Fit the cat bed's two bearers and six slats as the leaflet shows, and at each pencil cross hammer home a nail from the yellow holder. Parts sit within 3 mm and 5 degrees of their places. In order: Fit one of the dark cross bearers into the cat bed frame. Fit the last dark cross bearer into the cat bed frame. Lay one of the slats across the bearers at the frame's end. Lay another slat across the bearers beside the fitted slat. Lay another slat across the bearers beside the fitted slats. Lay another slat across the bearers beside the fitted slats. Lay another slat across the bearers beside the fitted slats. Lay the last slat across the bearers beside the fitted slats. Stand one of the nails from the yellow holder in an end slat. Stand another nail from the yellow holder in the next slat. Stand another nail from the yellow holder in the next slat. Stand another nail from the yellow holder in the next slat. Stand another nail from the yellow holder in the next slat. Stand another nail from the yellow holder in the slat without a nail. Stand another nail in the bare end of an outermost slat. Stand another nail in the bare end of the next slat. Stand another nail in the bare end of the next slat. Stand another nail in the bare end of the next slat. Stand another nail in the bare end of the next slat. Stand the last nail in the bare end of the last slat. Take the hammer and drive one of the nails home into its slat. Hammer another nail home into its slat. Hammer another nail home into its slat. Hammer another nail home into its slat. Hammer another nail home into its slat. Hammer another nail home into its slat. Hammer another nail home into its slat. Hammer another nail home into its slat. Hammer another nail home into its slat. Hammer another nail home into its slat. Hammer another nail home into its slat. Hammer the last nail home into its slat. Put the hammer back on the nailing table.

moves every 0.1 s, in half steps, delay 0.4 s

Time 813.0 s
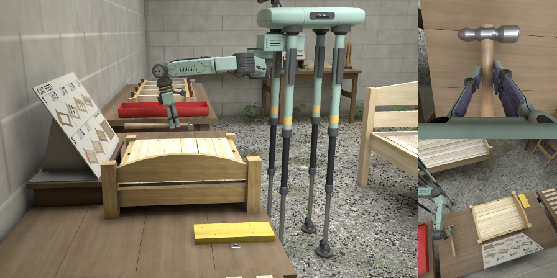C515 R464605693522598500516496401022e540538688

R500522500e498514500
R500510500e494504501
hold
R502496500500498498500
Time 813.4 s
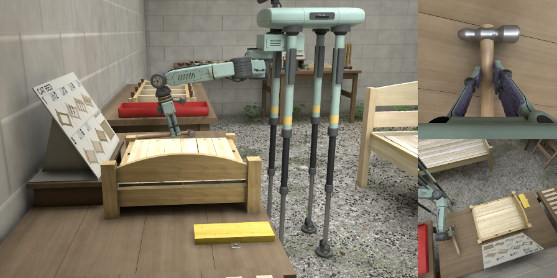C515 R464615693524597501525495403022e538542688

hold
R500496500
R500500500500500500522
hold
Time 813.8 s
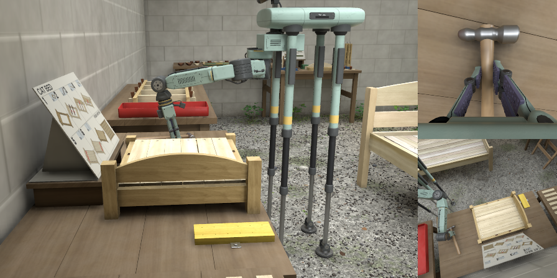C515 R464619693524597501525495403022e538544688

hold
hold
hold
hold
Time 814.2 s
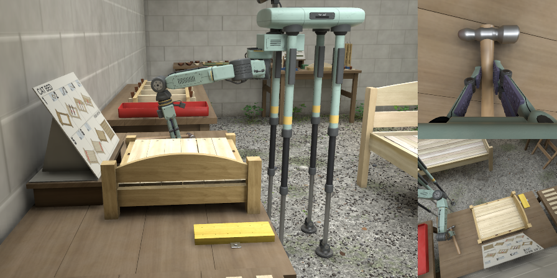C515 R464619693524597501526495404023e538544688

hold
hold
hold
hold
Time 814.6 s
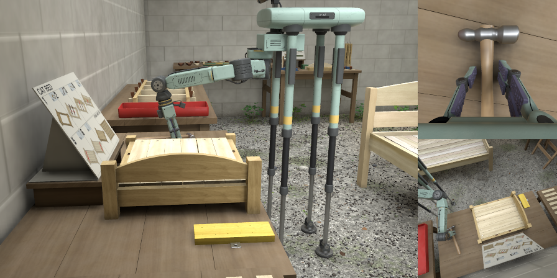C515 R464619693524597501526495404045e538544688

hold
R500502502
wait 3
R500484500
R500466500
R502446498
R506434499
R516418501e518452501
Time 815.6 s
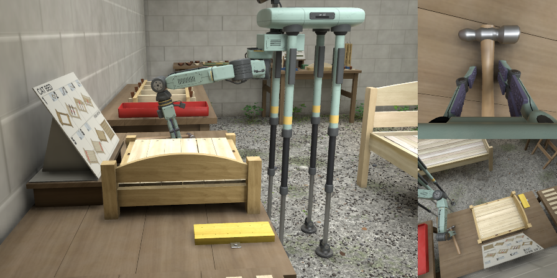C515 R464619694524597501526495404045e538544688

R526408502e524442502
R532396503
R536394502
R536396502e534448505
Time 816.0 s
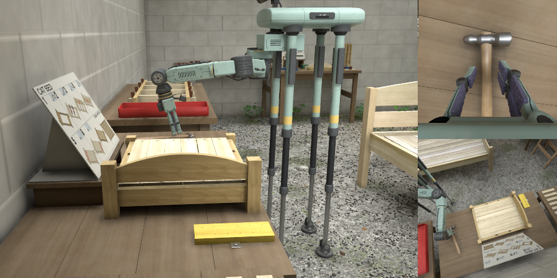C515 R465609693524597501526495404045e540540688

R532406503e527450508
R524428502e517460509
R518450501
R508476499
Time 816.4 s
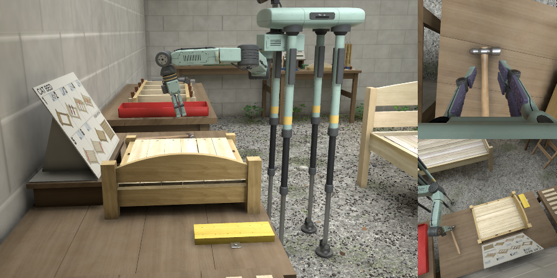C515 R471588694524597501526494404045e547528689

R502492500
R500500500500500498500
R500502500
hold
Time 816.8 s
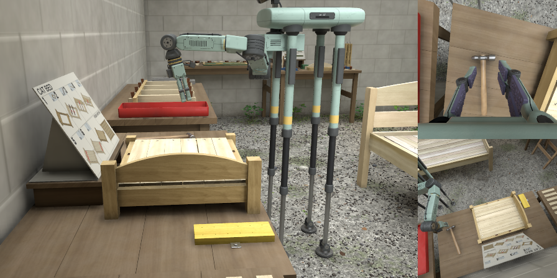C515 R476573694524597501526495404045e552520690

hold
hold
hold
hold
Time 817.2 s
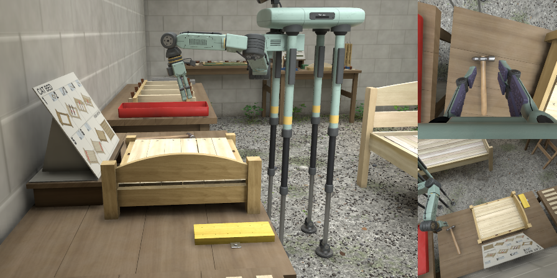C515 R477572694525597501526495403045e552520690

hold
hold
hold
hold
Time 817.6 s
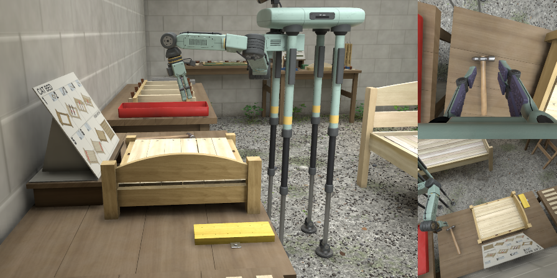C515 R477572694525597501526495403045e551520690

hold
hold
hold
hold
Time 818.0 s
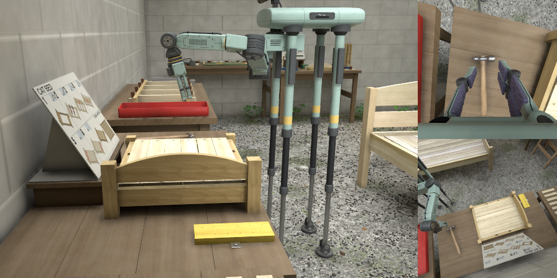C515 R477572694525597501526495403045e551520690

done
